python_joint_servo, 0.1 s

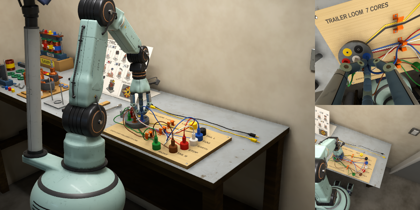R joints -8 5 122 -6 48 154, 338 38 84, -7 -6 -100, -79 -61 9, 3, tips 0 -9 147, 9 5 148, -8 5 148. Torso joints 241. Base. Camera -943 -977 782, 75 54 -38, 57 -82 -5
arm.servo_j([-0.144, 0.083, 2.136, -0.097, 0.844, 2.689])
arm.gripper.move(0.003)
arm.move_thumb(0.000, -0.009, 0.147)
arm.move_index(0.009, 0.005, 0.148)
arm.move_middle(-0.008, 0.005, 0.148)
torso.move(0.241)
base.move(0.000, 0.000, 0.000)

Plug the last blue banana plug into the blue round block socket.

arm.servo_j([-0.141, 0.094, 2.142, -0.098, 0.828, 2.688])
arm.gripper.move(0.000)
arm.move_thumb(0.000, -0.003, 0.144)
arm.move_index(0.003, 0.001, 0.144)
arm.move_middle(-0.002, 0.002, 0.144)
